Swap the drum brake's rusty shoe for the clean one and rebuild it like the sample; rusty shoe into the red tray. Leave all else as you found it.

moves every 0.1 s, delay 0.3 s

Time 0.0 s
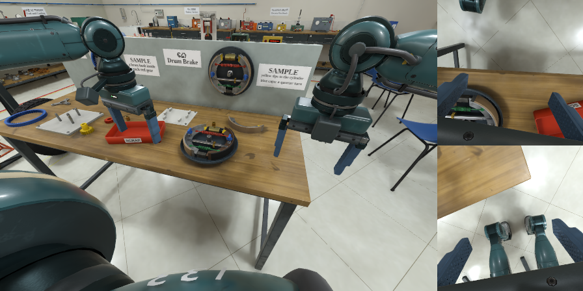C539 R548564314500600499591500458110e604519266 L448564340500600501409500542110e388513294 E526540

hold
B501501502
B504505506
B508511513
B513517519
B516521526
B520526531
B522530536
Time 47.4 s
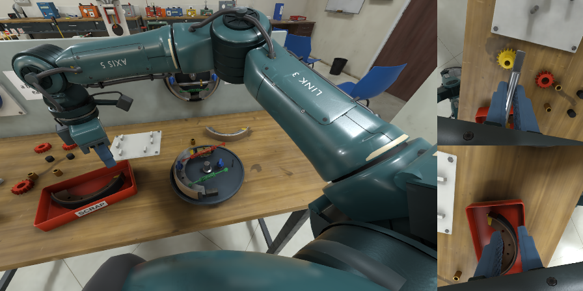C543 R436577321500600500561500421022e509515324 L353572295500600500479500598010e374527223 E471543

R545500530500505500500e544496511
R545500530500505500500e544501510
R546500530500505499500e543502507
R546500530500506499500
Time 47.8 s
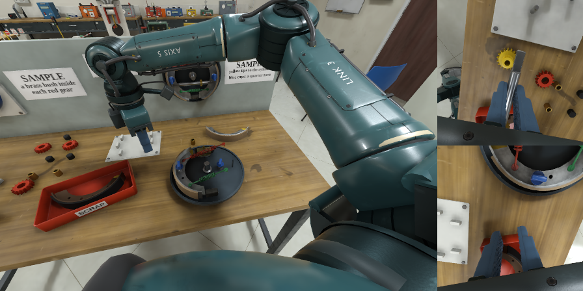C543 R457577335500600500554500416022e532512333 L353572295500600500479500598010e374527223 E471543

R545500529500506500500
R545500529500505500500
R546500530500505500500
R545500530500505499500
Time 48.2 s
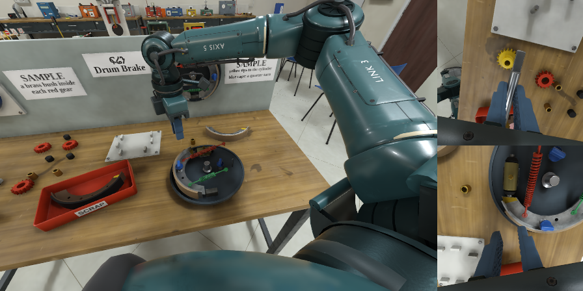C543 R476577347500600500547500412022e550514336 L353572295500600500479500598010e374527223 E471543

R545500530500506499500e532503495
R544501529500506499500e529503494
R543504528501505500500e528506494
R540510526501505500500
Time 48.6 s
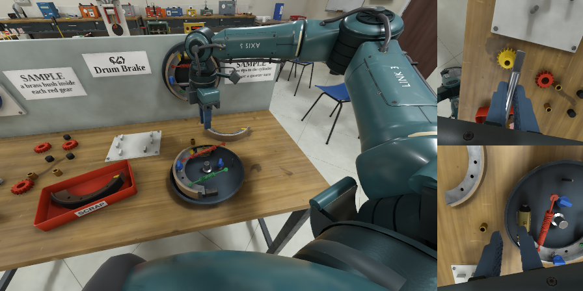C543 R493577358500600500542500409022e563516335 L353572295500600500479500598010e374527223 E471543

R533518522500505500500
R525523517500504500500
R516520511500503500500
R508512506
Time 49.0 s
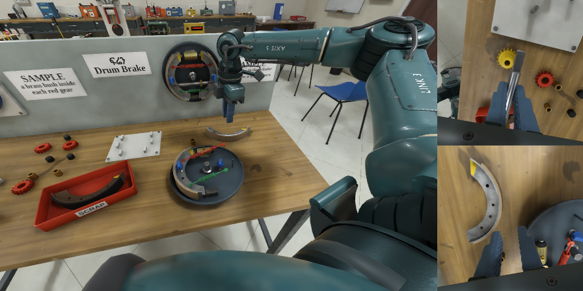C543 R512581371500600500534500406022e576520333 L353572295500600500479500598010e374527223 E471543

R503506502
hold
hold
hold
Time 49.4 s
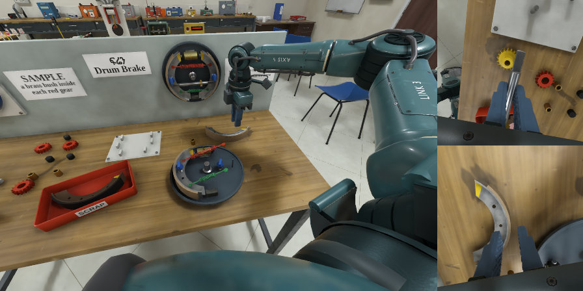C543 R516587374500600500531500405022e578523332 L353572295500600500479500598010e374527223 E471543

R500505500
R500511501
R501521502
R501527503
R501527503
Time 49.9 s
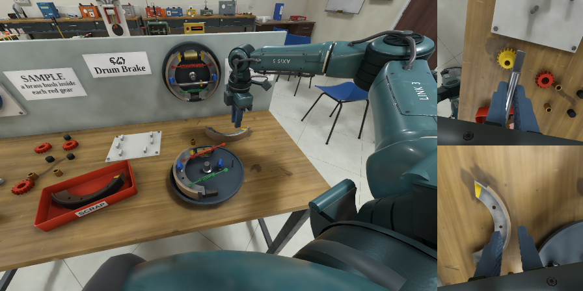C543 R516589374500600500531500405022e578524333 L353572295500600500479500598010e374527223 E471543

R500524501
R500518500
R500513500
R500507500
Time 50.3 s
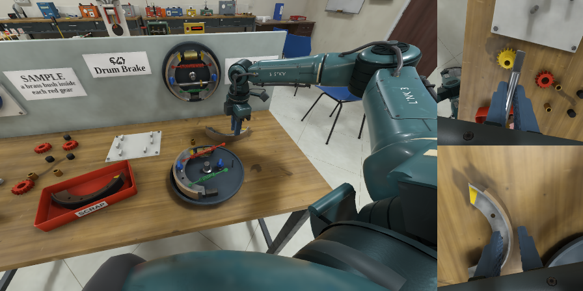C543 R517600375500600500531500405022e577528334 L353572295500600500479500598010e374527223 E471543

hold
R500500500
hold
R500500500500501500478
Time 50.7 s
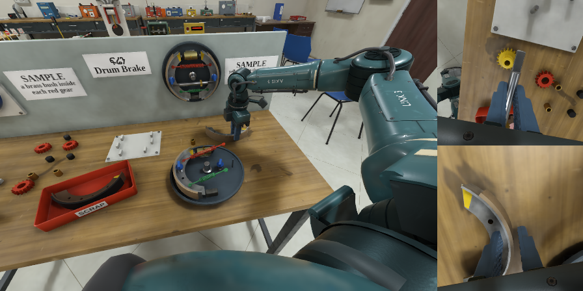C543 R517604375500600500531500405022e577530334 L353572295500600500479500598010e374527223 E471543

Re498495500
hold
hold
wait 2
R500498500
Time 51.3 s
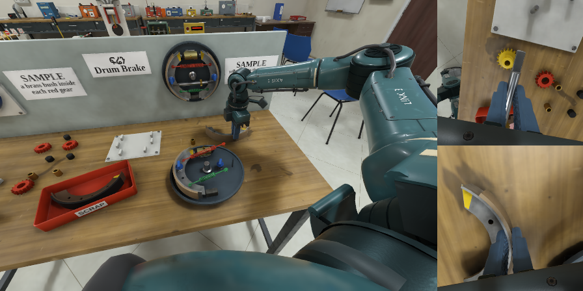C543 R517604375500600500530500405007e577528334 L353572295500600500479500598010e374527223 E471543

R501493500
R500486500
R500474500500499500500
R500465500500497500500
R500465500500491500500
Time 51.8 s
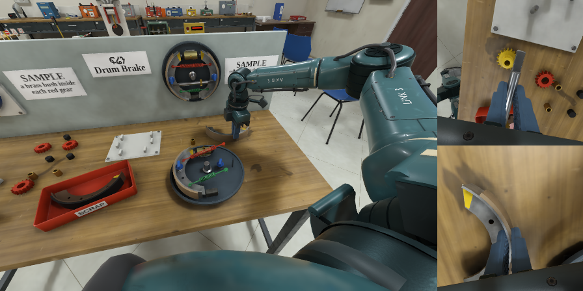C543 R517602375500600500530500405006e577527334 L353572295500600500479500598010e374527223 E471543

R500470500501486500500
R500475500501483500500
R500479500500482500500
R500480500500481500500
